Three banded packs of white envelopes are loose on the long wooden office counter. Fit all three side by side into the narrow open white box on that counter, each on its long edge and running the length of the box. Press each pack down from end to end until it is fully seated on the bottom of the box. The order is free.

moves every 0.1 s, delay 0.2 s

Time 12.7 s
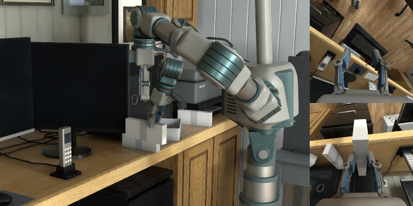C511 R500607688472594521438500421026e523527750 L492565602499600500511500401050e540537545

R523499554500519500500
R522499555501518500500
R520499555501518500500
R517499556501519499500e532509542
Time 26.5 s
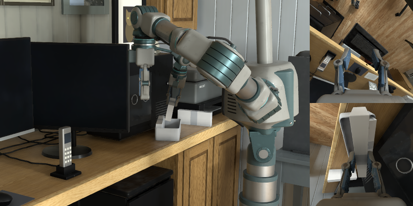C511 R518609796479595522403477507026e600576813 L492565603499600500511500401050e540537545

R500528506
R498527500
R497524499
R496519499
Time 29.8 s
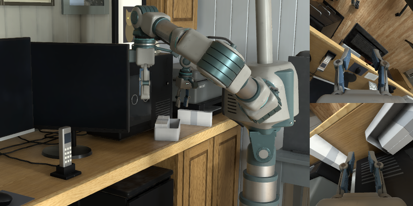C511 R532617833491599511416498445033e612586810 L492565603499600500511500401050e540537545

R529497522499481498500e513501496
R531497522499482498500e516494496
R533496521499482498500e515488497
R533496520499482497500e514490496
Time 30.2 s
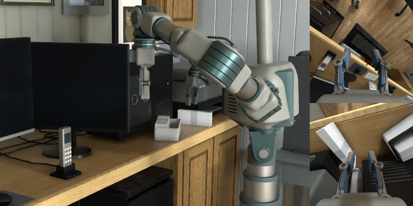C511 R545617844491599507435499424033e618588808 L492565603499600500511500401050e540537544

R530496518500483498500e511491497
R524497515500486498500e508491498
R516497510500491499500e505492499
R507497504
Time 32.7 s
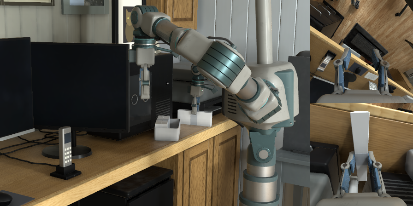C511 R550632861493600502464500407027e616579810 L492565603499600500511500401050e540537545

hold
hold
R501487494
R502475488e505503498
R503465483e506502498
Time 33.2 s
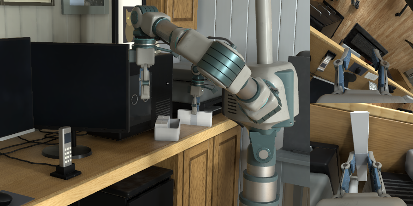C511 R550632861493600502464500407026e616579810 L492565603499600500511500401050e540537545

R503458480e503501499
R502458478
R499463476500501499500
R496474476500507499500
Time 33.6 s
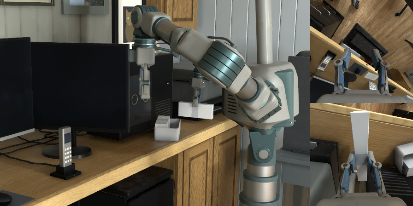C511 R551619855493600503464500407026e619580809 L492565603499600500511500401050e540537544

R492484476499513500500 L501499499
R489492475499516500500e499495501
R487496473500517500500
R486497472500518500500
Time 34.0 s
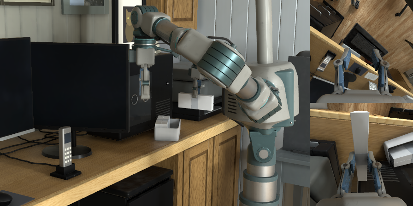C511 R549608845494600504455501411026e620580809 L492565603499600500511500401050e540537544

R485497471499518500500
R485498471499517500500
R486499472500517500500
R486498472500518500500
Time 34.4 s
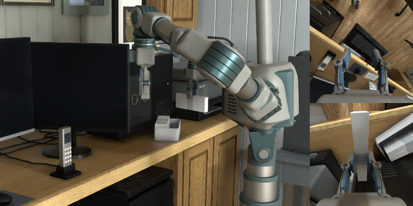C511 R542607833495600505433501426026e618578809 L492565603499600500511500401050e540537545

R486498472499518501500
R486498472499518501500
R486498472500518500500
R486498472500517500500
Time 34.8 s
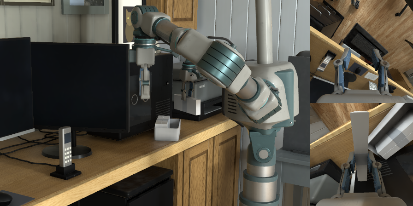C511 R536608821497600506416501446026e614576810 L492565603499600500511500401050e540537545

R486498472500517500500
R486498472499518500500
R486498472499518501500
R486498472500517501500
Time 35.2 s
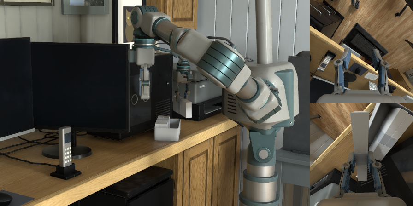C511 R529608809499600507404501471026e607574812 L492565603499600500511500401050e540537545

R487498473500517500500
R489498478500514500500
R493498485500510500500
R497498491
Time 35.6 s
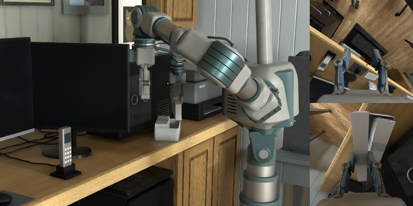C511 R523608797501600507400501497026e598572813 L492565603499600500511500401050e540537545

hold
R501498499500500501500
hold
R501498501
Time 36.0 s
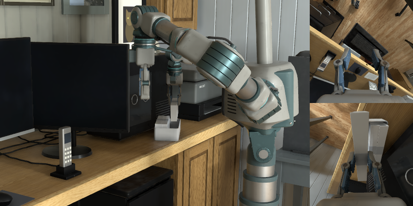C511 R521608793501600507400501506026e594572813 L492565603499600500511500401050e540537545

R501501511500501500500
R500506520
R500515521
R500522517
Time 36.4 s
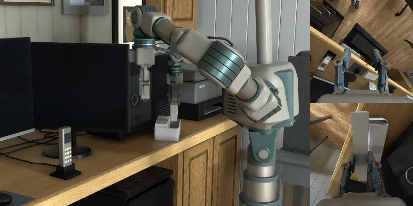C511 R521608795501600507400501507026e595572813 L492565603499600500511500401050e540537545

R501525509
R503524502
R505522498
R506518498
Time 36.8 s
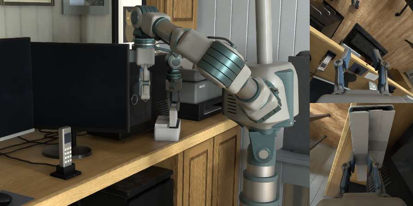C511 R520618803501600506400501507026e598573813 L492565603499600500511500401050e540537545

R505515498
R503513499
R502512499
R501511499
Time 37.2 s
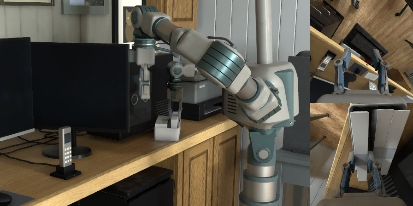C511 R522627803501600507400501507026e601573813 L492565603499600500511500401050e540537545

R501506499
hold
hold
hold
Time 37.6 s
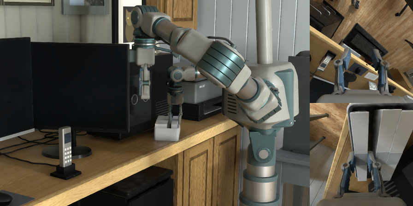C511 R522632803501600507400500507026e601574813 L492565603499600500511500401050e540537545

R501501499500500500510
hold
hold
hold
R500496499
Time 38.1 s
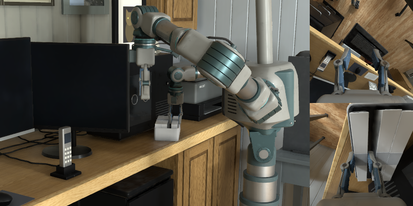C511 R522632803500600507400500507034e601574813 L492565603499600500511500401050e540537545

R500490499
R500483499
R501479499
R500475495500500501500
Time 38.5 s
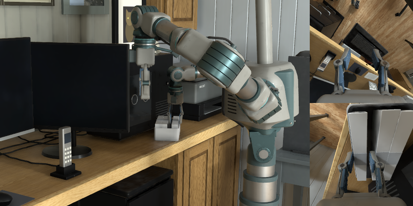C511 R522631803501600506400500507037e601574813 L492565603499600500511500401050e540537545

R498473487501500504500
R493476475503500508500
R489483460505500512500
R488489457505499513500
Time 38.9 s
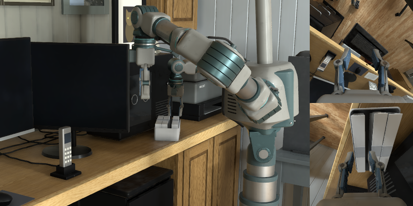C511 R522621800498600507400497507037e601573813 L492565603499600500511500401050e540537545

R491492465503499511500
R494495479501500507500
R498497491500500503500
hold
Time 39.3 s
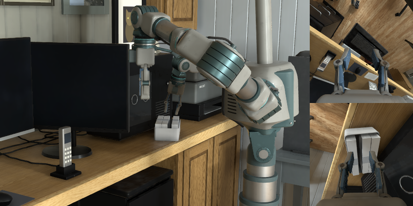C511 R517616784481597514402480506037e598572813 L492565603499600500511500401050e540537545

hold
hold
hold
R501499500
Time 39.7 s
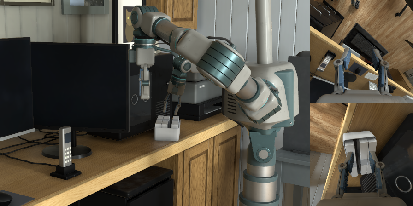C511 R516615782478597514403477506037e598572813 L492565603499600500511500401050e540537545

hold
R501499500
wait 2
R508508505501500500463
R514518511
R515521512
R513521510
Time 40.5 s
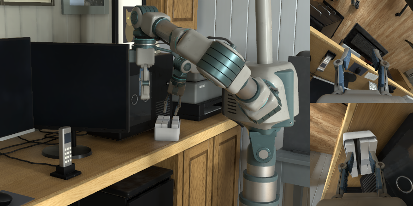C511 R517617783479597514403478506036e600573813 L492565603499600500511500401050e540537545

R508519505
R503515501
R501507499500499500500
R501504499
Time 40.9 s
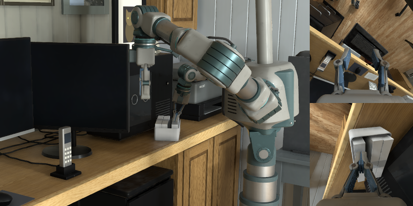C511 R522627788478597514403477506000e607573812 L492565603499600500511500401050e540537545

hold
hold
R501497499
R501492503e500503501
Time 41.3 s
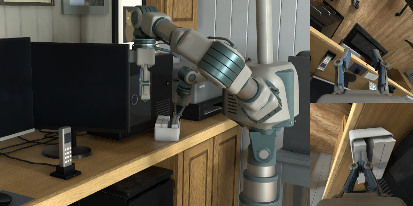C511 R522628788478596514403477505000e608573812 L492565603499600500511500401050e540537545

R502489521e509504499
R504491537
R504497535
R503503523
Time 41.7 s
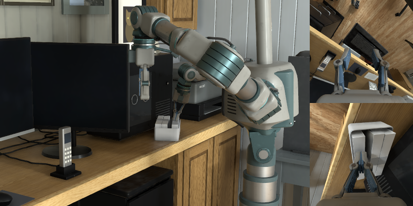C511 R523625794478597514403477505000e610574812 L492565603499600500511500401050e540537545

R501508511
R501510503
R501505499
R501502499
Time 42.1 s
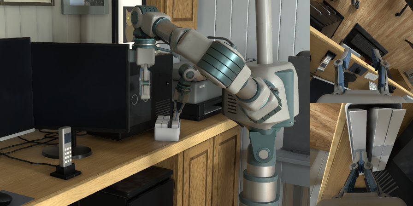C511 R523628803478597514403477505000e614574811 L492565603499600500511500401050e540537545

R501497499
R501492502
R502489520
R504491536
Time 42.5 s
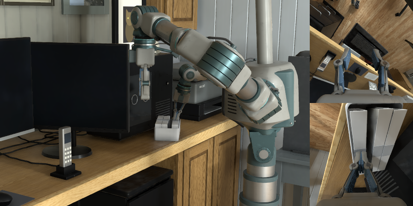C511 R523627803478597514403477505000e614573811 L492565603499600500511500401050e540537545

R504497535
R503503523e502503500
R502508511
R501509503
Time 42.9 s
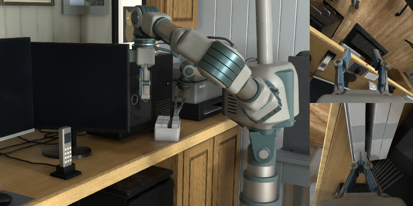C511 R524626816478597514403477505000e616573810 L492565603499600500511500401050e540537545

R501506499
R501503498
R501497498
R497492498
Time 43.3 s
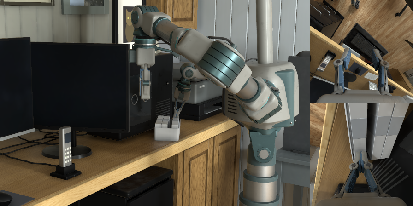C511 R524628818478596514403477505000e617574810 L492565603499600500511500401050e540537545

R479492500
R464497500
R472504499
R490508499
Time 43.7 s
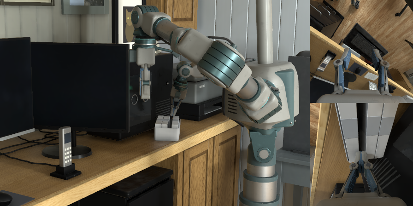C511 R518626818478597514403477505000e612574811 L492565603499600500511500401050e540537545

hold
hold
R501497500
R500492496
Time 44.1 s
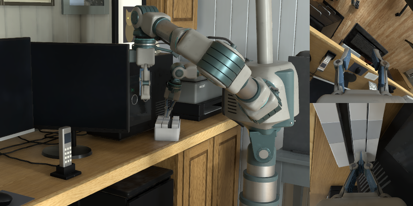C511 R513628818478597514403477505000e605573812 L492565603499600500511500401050e540537545

R499489478
R499491461
R498497463
R499503475
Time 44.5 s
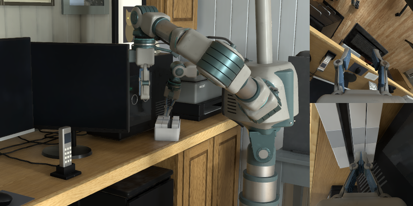C511 R513625812478597514403477505000e605573812 L492565603499600500511500401050e540537545

R500508488
R501510496
R501506499
R501502499
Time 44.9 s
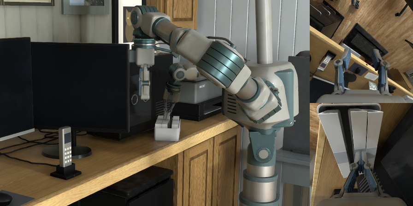C511 R512628803478597514403477505000e602573813 L492565603499600500511500401050e540537545

R501497499
R500492496
R499489479
R498491462
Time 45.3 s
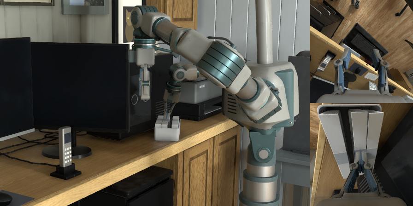C511 R512627803478597514403477505000e602573813 L492565603499600500511500401050e540537545

R498497463
R499503475
R500508488
R501510496
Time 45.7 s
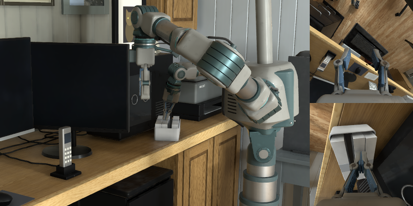C511 R511626790478597514403477505000e597573813 L492565603499600500511500401050e540537545

R501506499
R501502500
R501497500
R499492500
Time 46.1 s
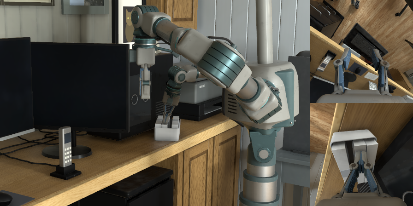C511 R511628788478596514403477505000e596573813 L492565603499600500511500401050e540537545

R487492501
R477496503
R482504502
R494508500
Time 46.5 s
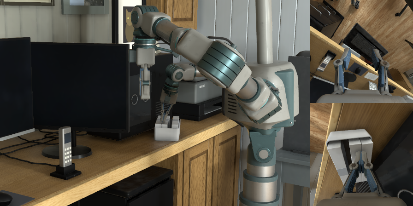C511 R507626788478597514403478505000e593573813 L492565603499600500511500401050e540537545

R501505500
R503502500
R502497500
R501492503
